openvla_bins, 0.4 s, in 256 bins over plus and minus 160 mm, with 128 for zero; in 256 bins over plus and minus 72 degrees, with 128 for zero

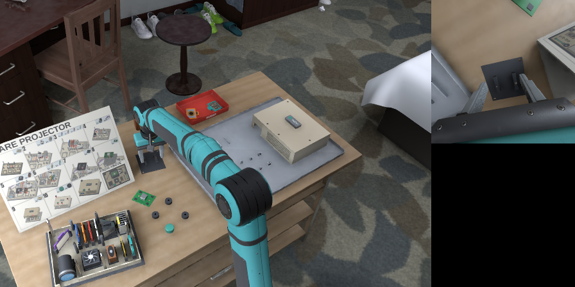R -244 50 1567, -6 70 71, -93 22 -30, 66. Camera 1216, 6 -70 -72

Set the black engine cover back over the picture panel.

125 125 130 128 128 128 154
